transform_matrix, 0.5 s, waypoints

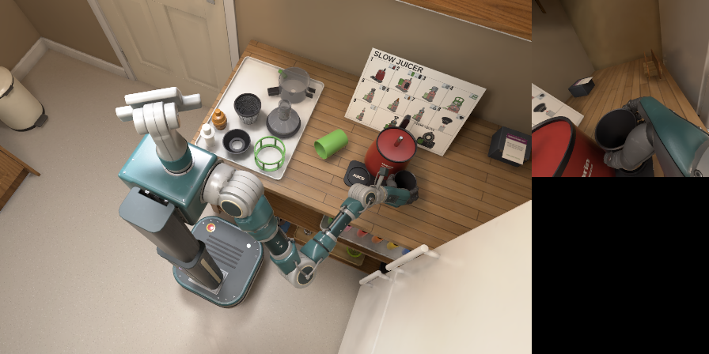R 456 -601 898, 81 -10 -57, -12 -99 1, 72, tips 16 5 124, 21 92 125, 4 92 125, -13 90 122, -27 88 110. Base. Camera -212 -374 2151, 35 17 -92, 43 -90 0
matrix: 0.570 -0.117 0.813 0.456 -0.063 -0.993 -0.100 -0.601 0.819 0.006 -0.573 0.898; gripper: 0.072; thumb: 0.016 0.005 0.124; index: 0.021 0.092 0.125; middle: 0.004 0.092 0.125; ring: -0.013 0.090 0.122; little: -0.027 0.088 0.110
base: 0.000 0.000 0.000

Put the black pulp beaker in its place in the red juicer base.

matrix: 0.570 -0.118 0.813 0.456 -0.063 -0.993 -0.099 -0.601 0.820 0.005 -0.573 0.897; gripper: 0.081; thumb: 0.016 -0.001 0.124; index: 0.021 0.098 0.125; middle: 0.004 0.097 0.125; ring: -0.013 0.095 0.122; little: -0.027 0.093 0.108
